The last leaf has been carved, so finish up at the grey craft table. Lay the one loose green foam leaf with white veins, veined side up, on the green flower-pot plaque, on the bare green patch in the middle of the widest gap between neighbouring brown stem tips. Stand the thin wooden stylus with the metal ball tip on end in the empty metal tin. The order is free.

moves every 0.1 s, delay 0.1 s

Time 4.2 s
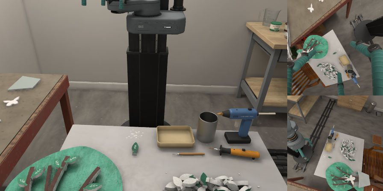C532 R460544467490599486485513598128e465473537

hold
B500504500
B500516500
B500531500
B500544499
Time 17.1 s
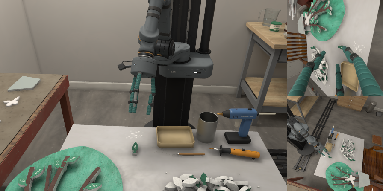C532 R491632433487579440432537563070e515535519

hold
Re509500496
hold
Re512500494
hold
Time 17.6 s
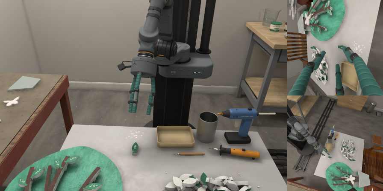C532 R491632433487579439432537563070e517535519

Re512500494
Re514500492
R501501500e513501493
Re511501493
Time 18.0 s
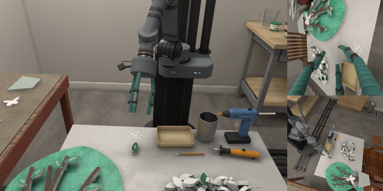C532 R491632433487578439432538563070e522535516

Re511501493
Re511501494
Re510501494
Re509501494
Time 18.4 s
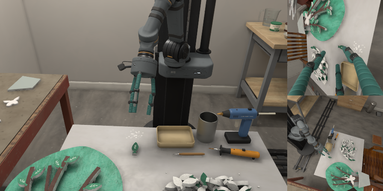C532 R491632433487578439432538563070e527535513

Re509502494
R500501500501500500491e508503494
R500508497498497501500e500504491
R499516493495493503500e491508485
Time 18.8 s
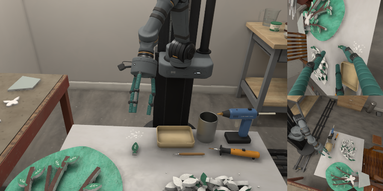C532 R491632433487579440432537563069e531536510

R497520491494492504485
R496523488492490505500
R496527486491489506500
R495531486492491505500
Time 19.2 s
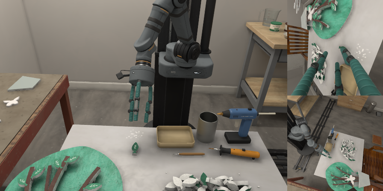C532 R490641429492572431423539550050e524541503

R497532487495495504500
R498528489497498502500
R499520492499499501500
R499511496
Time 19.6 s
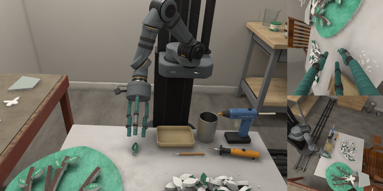C532 R488655423494566425416538539049e513555494

R501504499
R501501500
hold
hold
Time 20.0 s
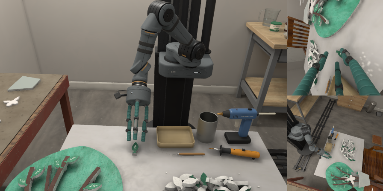C532 R488657423494566425416537539049e513556494

R499504497
R498509493500500500497
R498513492
R499514496500500500490
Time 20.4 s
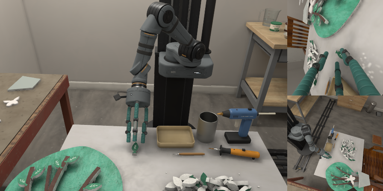C532 R488659421494566425416538539049e512557492

R500512499
R500509500
R500505500
R500502500
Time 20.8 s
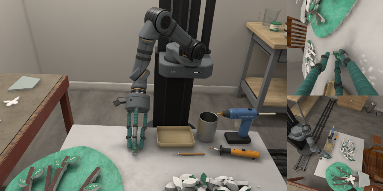C532 R487665420494566425416538539039e510562490

hold
R500500500500500500488
hold
hold
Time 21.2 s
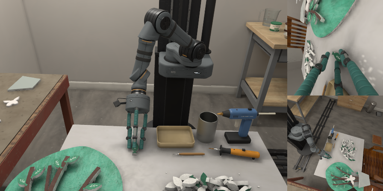C532 R487665420494566425416537539038e510562490

hold
hold
hold
R498491499500500500496
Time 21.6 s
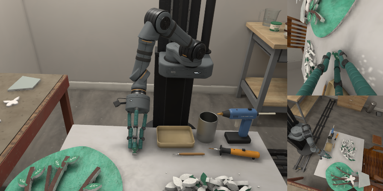C532 R487665420494566425416538539030e510562490

R495480497500501500500
R486472491500503500500
R476469485500506500500
R466473479500509500500
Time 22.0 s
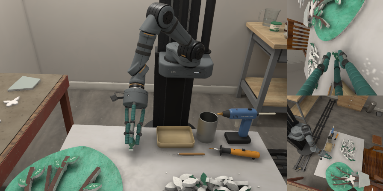C532 R481654416491566425418538543030e512555491

R459478475500513500500
R455484473500515500500
R454489472499514501500
R454495472499514501500
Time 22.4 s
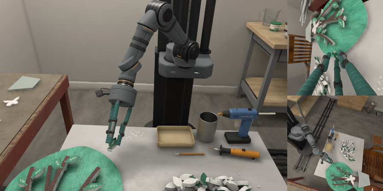C532 R465647406479566428427538557030e510554488

R457500474499514501500
R463503478499512501500
R472506483500508501500
R481509488
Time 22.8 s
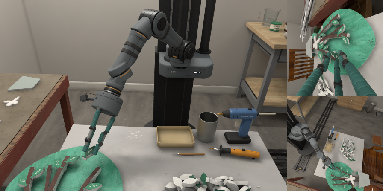C532 R448647396466566433438538569030e504561481

R489510493
R495507497
hold
hold
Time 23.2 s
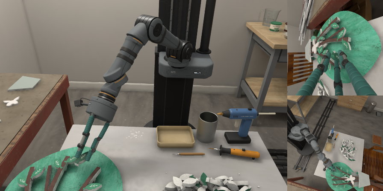C532 R444650393464566434439538570030e500566478

hold
R502506500
R503512500
R503517499
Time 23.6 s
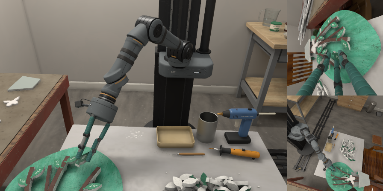C532 R444653393465566434439538570030e501568477

R502519500500501500500
R500516500
R500511500
R500509500
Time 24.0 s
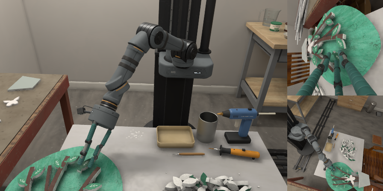C532 R445659393464566434440538570030e501573476

R500506500500500500510
R500503500500500500507
R500501500
hold
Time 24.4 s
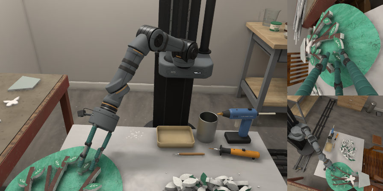C532 R445662393464566434440538570037e501575475

hold
hold
R500491500
R500481500
R501473500
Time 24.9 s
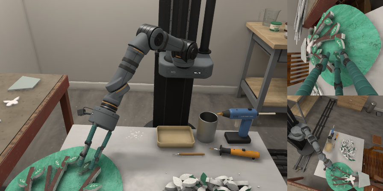C532 R445658393464566434440538570037e502572476

R504469501
R519471504501503499500
R535475506501507497500
R548482507502511496500
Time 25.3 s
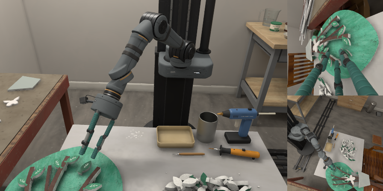C532 R450647394463567435443538572037e505563478

R551488509504515495500
R552493509504517495500
R553495509504517495497
R554497510504517495500
